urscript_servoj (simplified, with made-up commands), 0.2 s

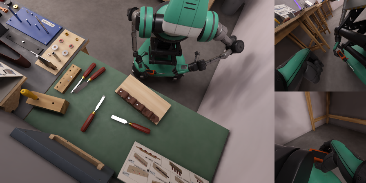R joints -29 14 -4 104 105 -24 -66, 226 -119 306, -1 64 -77, 100 2 0, 37, tips 16 23 124, 21 75 125, 4 75 125, -13 75 121, -27 73 109. L joints 37 64 -32 144 84 -59 -36, 346 67 585, -7 -18 -98, 1 98 -18, 0, tips 21 -44 81, 18 -48 124, 6 -44 74, -10 -40 66, -22 -39 60. Torso joints 7. Base. Camera 938 -248 1732, -33 2 -94, -5 100 4
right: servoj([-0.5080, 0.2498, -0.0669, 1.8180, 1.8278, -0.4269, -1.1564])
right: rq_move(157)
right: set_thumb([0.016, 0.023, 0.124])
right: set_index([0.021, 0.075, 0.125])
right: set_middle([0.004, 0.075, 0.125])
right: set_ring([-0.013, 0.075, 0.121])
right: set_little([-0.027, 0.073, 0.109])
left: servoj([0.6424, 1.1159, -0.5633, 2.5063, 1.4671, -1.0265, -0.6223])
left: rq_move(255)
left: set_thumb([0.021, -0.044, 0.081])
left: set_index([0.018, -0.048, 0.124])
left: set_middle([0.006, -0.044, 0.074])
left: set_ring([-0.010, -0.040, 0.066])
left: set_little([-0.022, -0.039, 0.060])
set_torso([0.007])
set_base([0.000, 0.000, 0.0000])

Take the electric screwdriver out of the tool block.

right: servoj([-0.5050, 0.3556, -0.0887, 1.8883, 1.8043, -0.3640, -1.0266])
right: rq_move(196)
right: set_thumb([0.016, 0.045, 0.118])
right: set_index([0.021, 0.065, 0.123])
right: set_middle([0.004, 0.069, 0.124])
right: set_ring([-0.013, 0.072, 0.121])
right: set_little([-0.028, 0.072, 0.109])
left: servoj([0.6415, 1.1166, -0.5629, 2.5063, 1.4676, -1.0256, -0.6231])
left: set_index([0.017, -0.048, 0.124])
left: set_ring([-0.009, -0.040, 0.066])
